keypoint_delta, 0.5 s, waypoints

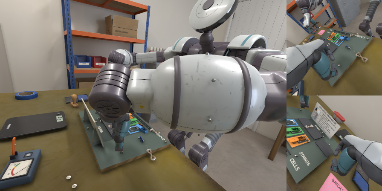R -204 285 771, 0 100 0, -54 0 -84, 3, tips 24 41 133, 27 75 136, 9 54 93. L -54 304 391, 0 100 1, 18 1 -98, 3, tips 24 -41 134, 27 -75 136, 8 -54 93. Base. Camera 357, 3 31 95, 100 -9 0

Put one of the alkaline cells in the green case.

R500500500498500496502500504t500500500i500500500m499500500 L507529501500500497503501498t500500500i500500500m500500499
